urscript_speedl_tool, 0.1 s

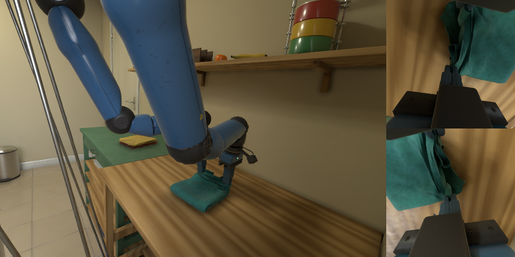R 164 337 656, -3 100 7, 67 -3 74, 4. L 65 336 745, 8 100 -2, -67 3 -74, 5. Base. Camera 397, 2 21 98, 100 -8 0

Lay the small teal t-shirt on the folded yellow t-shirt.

speedl(in_tool([-0.007, 0.026, 0.074, 0.21, 0.01, 0.02]), a=5) # right
rq_move(245) # right
speedl(in_tool([-0.002, -0.025, 0.075, -0.16, -0.09, -0.01]), a=5) # left
rq_move(243) # left
set_base([0.000, 0.000, 0.00])
